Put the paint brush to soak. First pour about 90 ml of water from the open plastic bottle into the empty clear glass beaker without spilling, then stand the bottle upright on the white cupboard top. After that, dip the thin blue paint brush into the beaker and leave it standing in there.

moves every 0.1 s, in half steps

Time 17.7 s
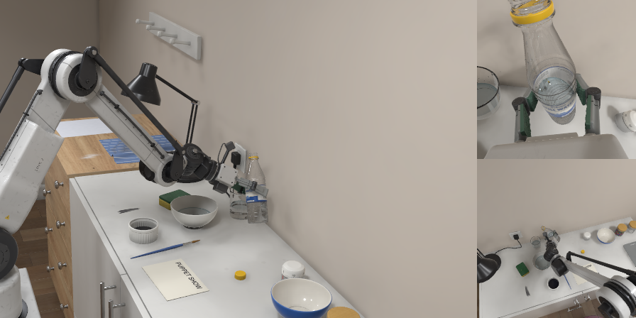C520 R529695698588545515538451422056e408592620

R504502476510498502500
R511506451517498505500
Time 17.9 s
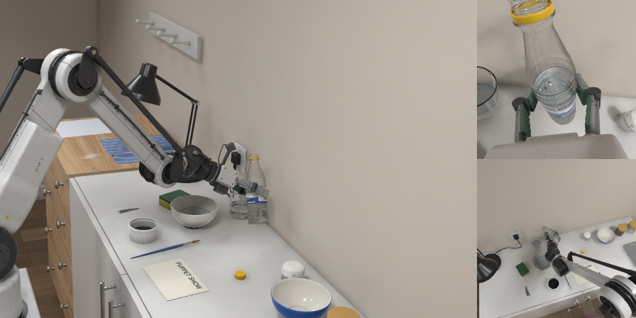C520 R529695696588545517539454420056e408591619

R515512429527498509500
R521516406537498511500
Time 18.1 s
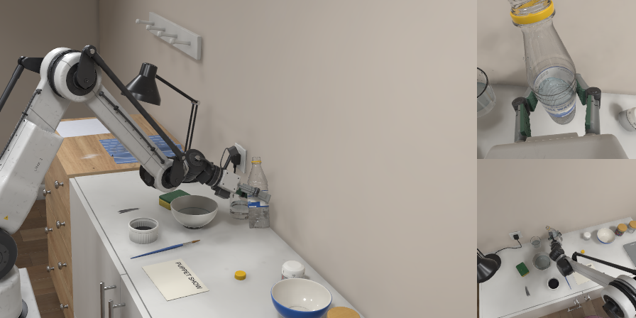C520 R531696690587546521540461417056e408590616

R524518390543496512500
R527518383547496512500
